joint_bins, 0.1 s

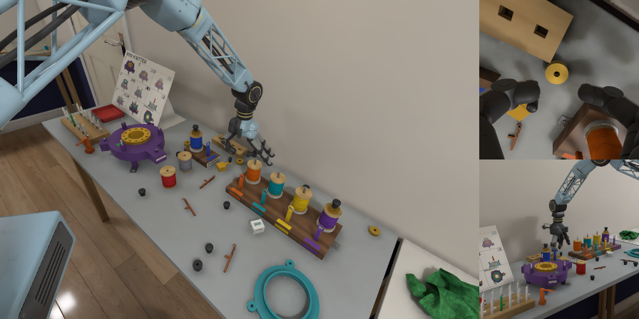R joints 29 62 -23 80 29 44 57, 628 -541 49, -1 -1 -100, -49 -87 1, 43, tips 0 -34 158, 30 123 158, 0 32 160, -30 125 157. Torso joints 578. Base. Camera -113 -321 645, 75 -22 -63, -22 -97 8

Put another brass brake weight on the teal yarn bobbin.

128 130 129 127 129 126 128 72 128 128 128 128 128 128 128 128 128 128 128 128 128 128 128 128
